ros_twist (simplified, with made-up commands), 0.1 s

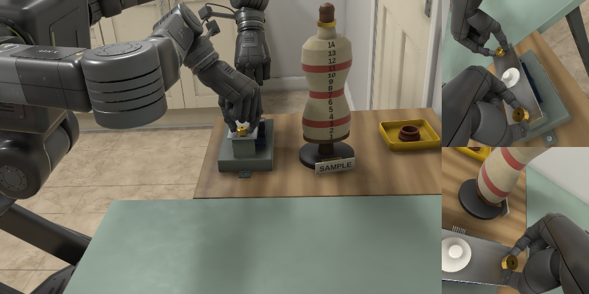R 465 -82 98, 0 0 -100, 95 -32 0, 10, tips 14 29 124, 15 63 125, 7 45 63, -10 43 56, -22 42 51. L 465 74 98, 0 -1 -100, -3 100 -1, 9, tips 15 -30 124, 15 -64 126, 7 -45 63, -10 -42 56, -22 -42 51. Base. Camera 559 -919 518, -15 86 -48, 99 11 -10

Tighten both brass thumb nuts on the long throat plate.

right_twist: {linear: {x: 0.000, y: 0.000, z: 0.000}, angular: {x: 0.00, y: 0.00, z: 0.00}}
right_gripper: {position: 0.011}
right_thumb: {thumb_x: -0.004, thumb_y: -0.026, thumb_z: 0.002}
right_index: {index_x: 0.000, index_y: 0.015, index_z: 0.000}
right_middle: {middle_x: 0.000, middle_y: 0.000, middle_z: 0.000}
right_ring: {ring_x: 0.000, ring_y: 0.000, ring_z: 0.000}
right_little: {little_x: 0.000, little_y: 0.000, little_z: 0.000}
left_twist: {linear: {x: 0.000, y: 0.000, z: 0.000}, angular: {x: 0.00, y: 0.00, z: 0.00}}
left_gripper: {position: 0.011}
left_thumb: {thumb_x: -0.001, thumb_y: 0.020, thumb_z: 0.001}
left_index: {index_x: -0.001, index_y: -0.011, index_z: 0.002}
left_middle: {middle_x: 0.000, middle_y: 0.000, middle_z: 0.000}
left_ring: {ring_x: 0.000, ring_y: 0.000, ring_z: 0.000}
left_little: {little_x: 0.000, little_y: 0.000, little_z: 0.000}
cmd_vel: {linear: {x: 0.000, y: 0.000}, angular: {z: 0.00}}
